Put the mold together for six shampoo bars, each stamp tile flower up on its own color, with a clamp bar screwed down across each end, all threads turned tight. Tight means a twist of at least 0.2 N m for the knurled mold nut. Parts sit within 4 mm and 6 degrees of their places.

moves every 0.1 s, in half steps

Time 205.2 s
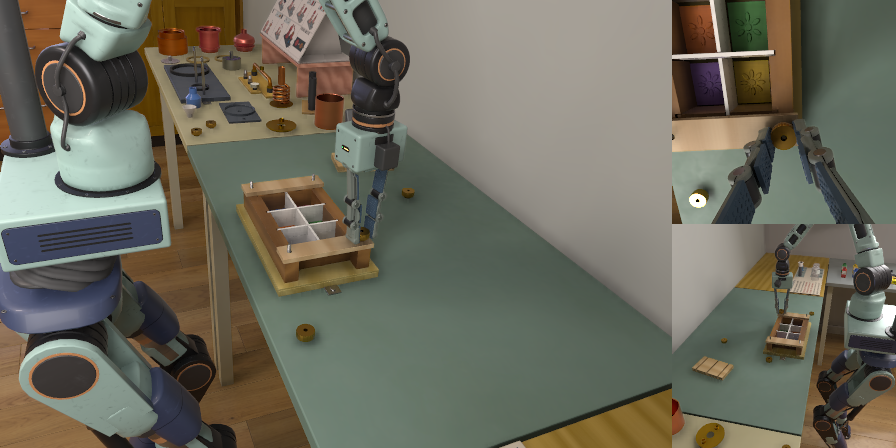C531 R521621448501600500587499549024e468485425

R500500504500610500500
R500500504500612500500
R500500502500612500500
R500502502500612500500
R500502502500612500500e501498524
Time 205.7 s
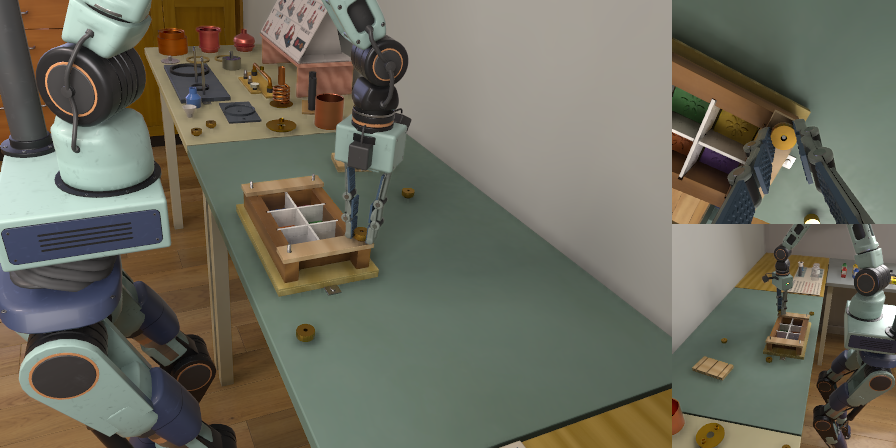C531 R521621448501600500591499459024e467484433

R500502502500612500500
R500502502500610500500
R500502502500608500500
R500502502500612500500
R500502500500610502500
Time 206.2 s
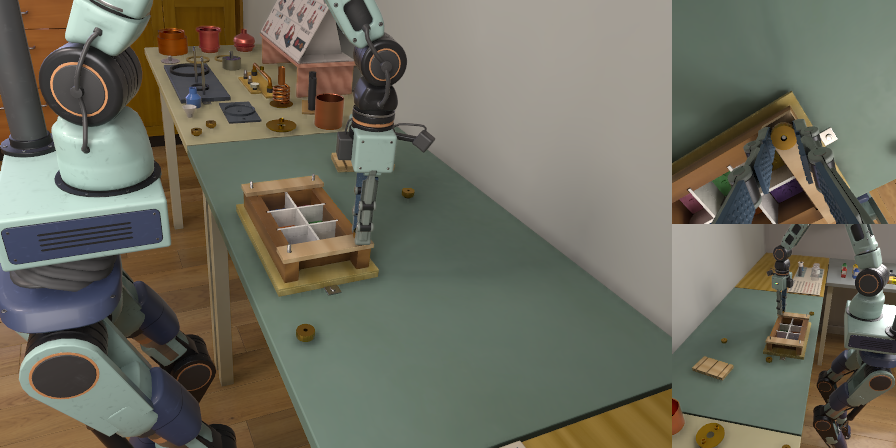C531 R521621449500600500510500401024e466483440

R500502500500610500500
R500502500498610500500
R500502500498610500500
R500502500498610500500
R500502500498608500500
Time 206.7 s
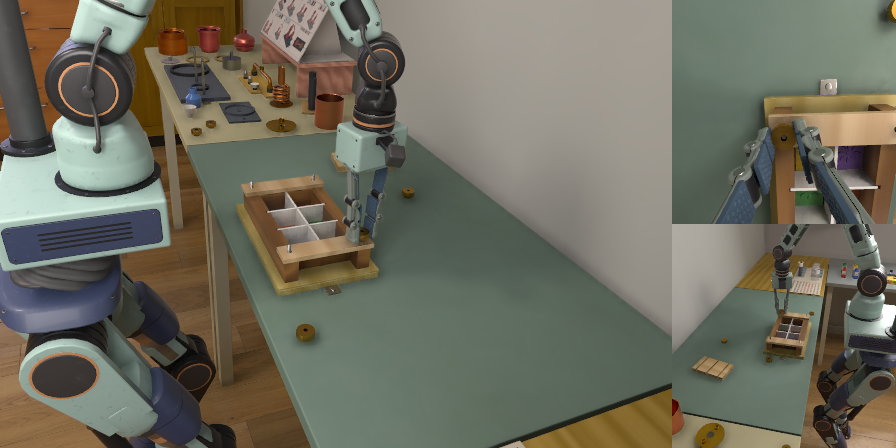C531 R521621449500600501414500449024e466483448

R500502498498608500500
R500502498498612500500e499504522
R500502498498610500500
R498500498500610500500
R498500498498610500500
